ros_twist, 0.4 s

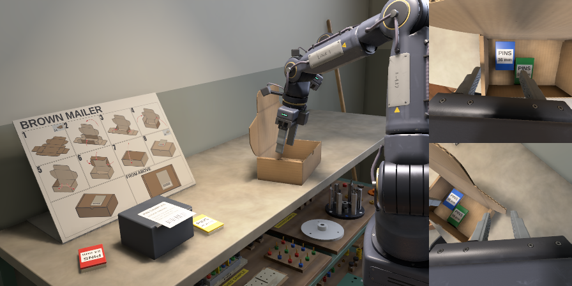R 530 -196 1033, 39 43 -81, 74 -67 0, 36. L 439 18 955, 21 1 -98, 11 -99 1, 70. Base. Camera -99 1005 1297, 61 -74 -28, -78 -62 -5

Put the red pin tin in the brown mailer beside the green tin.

right_twist: {linear: {x: 0.001, y: 0.001, z: 0.000}, angular: {x: 0.00, y: 0.00, z: 0.00}}
right_gripper: {position: 0.036}
left_twist: {linear: {x: 0.041, y: 0.231, z: 0.037}, angular: {x: -0.03, y: -0.15, z: -0.22}}
left_gripper: {position: 0.070}
cmd_vel: {linear: {x: 0.000, y: 0.000}, angular: {z: 0.000}}
